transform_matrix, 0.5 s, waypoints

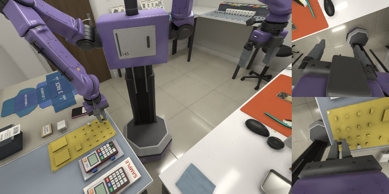R 362 -212 48, 0 0 -100, 49 -87 0, 14. L 349 471 257, 0 0 -100, 0 -100 0, 94. Base. Camera 807 -6 559, -74 3 -67, 11 99 -7
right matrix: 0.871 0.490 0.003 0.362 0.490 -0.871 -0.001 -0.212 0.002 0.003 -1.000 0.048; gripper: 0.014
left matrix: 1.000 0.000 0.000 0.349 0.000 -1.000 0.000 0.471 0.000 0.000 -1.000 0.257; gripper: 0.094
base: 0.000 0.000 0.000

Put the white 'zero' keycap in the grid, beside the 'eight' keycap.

right matrix: 0.949 -0.316 0.004 0.440 -0.316 -0.949 0.003 -0.182 0.003 -0.004 -1.000 0.060; gripper: 0.010
left matrix: 1.000 0.000 0.000 0.349 0.000 -1.000 0.000 0.472 0.000 0.000 -1.000 0.257
